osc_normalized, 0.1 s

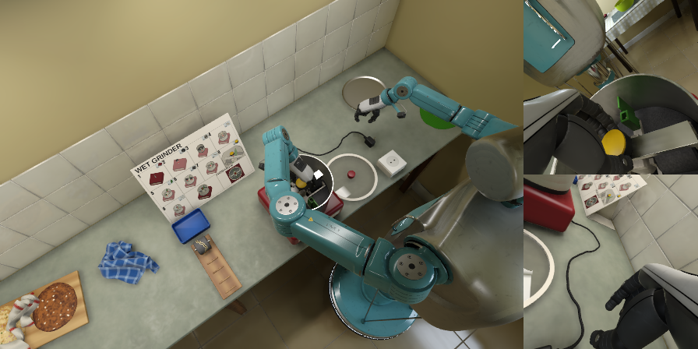R 550 -233 137, 0 0 -100, 71 70 0, 20, tips 15 23 124, 15 71 126, 6 43 75. L 447 184 226, 0 -1 -100, 92 38 0, 33, tips 17 -22 124, 21 -70 125, 4 -69 125. Base. Camera 89 522 1289, 40 -21 -89, -57 -82 -7

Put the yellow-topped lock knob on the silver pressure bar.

[0.000, 0.000, 0.000, 0.000, 0.000, 0.000, 0.59, 0.000, 0.000, 0.000, 0.000, 0.000, 0.000, 0.000, 0.000, 0.000, 0.000, 0.000, 0.000, -0.011, 0.010, -0.203, 0.63, -0.008, 0.001, 0.000, -0.001, -0.005, 0.006, 0.000, 0.000, 0.000, 0.000, 0.000, 0.000]
